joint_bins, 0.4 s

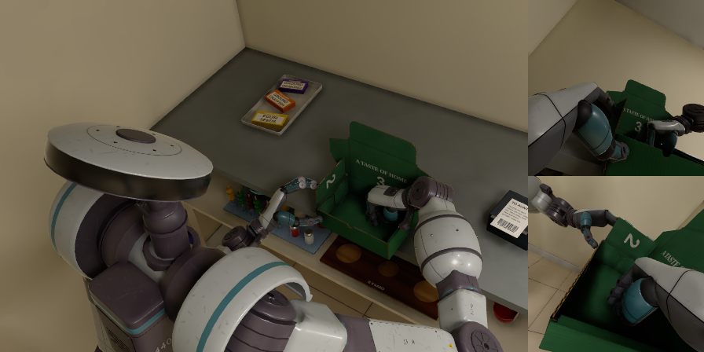R joints 51 32 -57 88 88 -58 -53, 637 2 881, 1 19 -98, 6 98 19, 0, tips 16 52 148, 34 59 153, 4 68 154. L joints -12 3 4 110 130 -25 -73, 541 149 946, 70 -70 -17, -60 -44 -67, 67, tips 21 -13 153, 29 -100 155, 6 -101 155. Torso joints 566. Base. Camera -254 -645 2215, 44 55 -71, 67 -72 -15

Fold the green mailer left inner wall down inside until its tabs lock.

128 129 128 129 128 128 128 0 132 148 121 125 114 122 129 119 125 142 164 115 121 117 104 131 121 128 126 128 128 131 127 128 129 128 127 128 128 128
